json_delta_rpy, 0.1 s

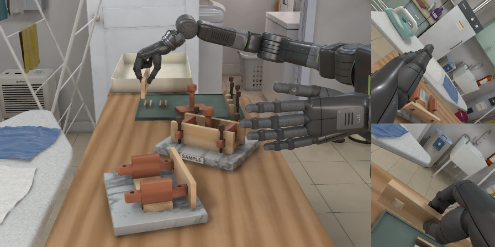R 574 -602 122, 19 -4 -98, 96 -21 19, 7, tips 16 35 124, 23 57 125, 6 56 125, -10 41 58, -21 40 53. L 466 183 284, 34 -94 -5, -93 -35 10, 28, tips 55 -104 74, 26 -141 101, 5 -153 102, -17 -145 97, -40 -123 85. Base. Camera 806 837 506, -23 -91 -35, -97 25 0

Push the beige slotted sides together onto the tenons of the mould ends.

{"right": {"position": {"x": 6.1, "y": 21.7, "z": 4.5}, "rotation": {"roll": -0.2, "pitch": -0.1, "yaw": 0.3}, "grip": 0.00, "ring": {"ring_x": -0.9, "ring_y": 0.7, "ring_z": -1.4}, "little": {"little_x": -0.3, "little_y": 0.8, "little_z": -1.8}}, "left": {"position": {"x": -0.5, "y": -11.3, "z": 0.2}, "rotation": {"roll": 4.0, "pitch": 0.4, "yaw": -0.4}}}
